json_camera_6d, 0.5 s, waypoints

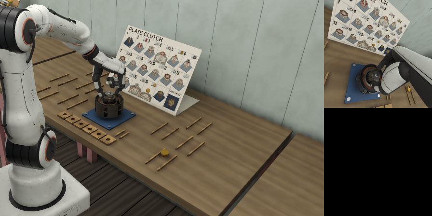R -211 -63 1425, -8 87 49, 89 -16 43, 24, tips 21 34 176, 21 98 178, 9 61 105, -14 57 94, -31 56 85. Base. Camera 802, 7 -86 -51
{"arm": {"position": [-0.211, -0.063, 1.425], "rotation": [-0.450, -0.470, 0.759, 0.890, -0.163, 0.427], "gripper": 0.024, "thumb": [0.021, 0.034, 0.176], "index": [0.021, 0.098, 0.178], "middle": [0.009, 0.061, 0.105], "ring": [-0.014, 0.057, 0.094], "little": [-0.031, 0.056, 0.085]}, "base": [0.000, 0.000, 0.000]}

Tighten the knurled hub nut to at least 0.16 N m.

{"arm": {"position": [-0.211, -0.064, 1.424], "rotation": [-0.521, -0.472, 0.711, 0.850, -0.214, 0.481], "gripper": 0.000, "thumb": [0.022, 0.048, 0.175], "index": [0.023, 0.084, 0.176], "middle": [0.009, 0.061, 0.100], "ring": [-0.014, 0.057, 0.090], "little": [-0.030, 0.056, 0.081]}, "base": [0.000, 0.000, 0.000]}
